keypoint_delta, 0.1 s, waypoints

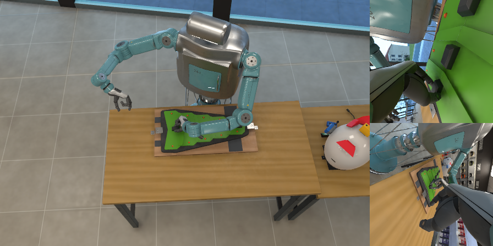R -391 1599 969, 6 82 -57, 100 -4 4, 29, tips 15 17 125, 15 78 125, 6 44 74. L -95 1702 897, -60 80 -2, 4 1 -100, 10, tips 16 -27 124, 16 -61 126, 6 -45 63. Base. Camera 2601, -2 88 48, 100 2 0

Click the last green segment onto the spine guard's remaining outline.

R500500499495500500504500501t500499500i500500500m500500499 L498504502503501506503501486t502481494i503519493m500500500 B500499500
